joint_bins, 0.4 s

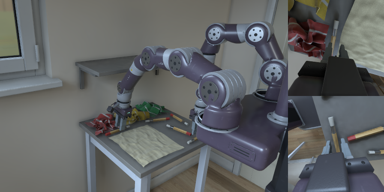R joints -12 33 50 98 -9 -1 -70, 333 -131 813, 0 0 -100, 100 2 0, 33. L joints -5 73 11 55 -2 32 -84, 616 146 822, 16 0 -99, -99 0 -16, 26. Torso joints 768. Base. Camera -284 803 1407, 70 -63 -35, -66 -75 5

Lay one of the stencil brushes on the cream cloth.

127 131 138 117 133 127 124 90 128 145 120 110 129 137 127 71 128 128 128 128
